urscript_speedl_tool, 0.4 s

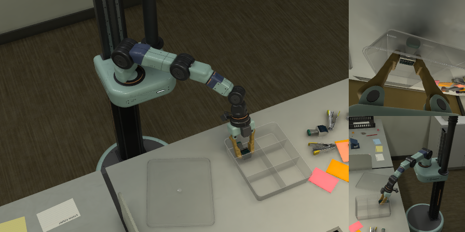R 210 1439 1034, 15 92 -36, 92 0 40, 31. Camera 1463, -2 77 64, 100 3 0

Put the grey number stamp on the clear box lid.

speedl(in_tool([-0.014, 0.001, -0.033, 0.00, 0.00, 0.00]), a=5)
rq_move(204)
